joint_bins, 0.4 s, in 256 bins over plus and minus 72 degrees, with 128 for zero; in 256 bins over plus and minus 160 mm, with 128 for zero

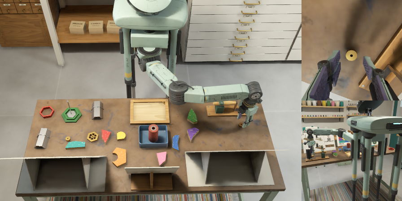R joints -21 105 -90 75 -75 94 -26, 535 517 54, 0 0 -100, -85 -53 0, 46. Torso joints 595. Base. Camera 1614 49 1551, -62 -2 -78, -4 100 1

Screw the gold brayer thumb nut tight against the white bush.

128 127 127 128 127 127 128 99 128 128 128 128
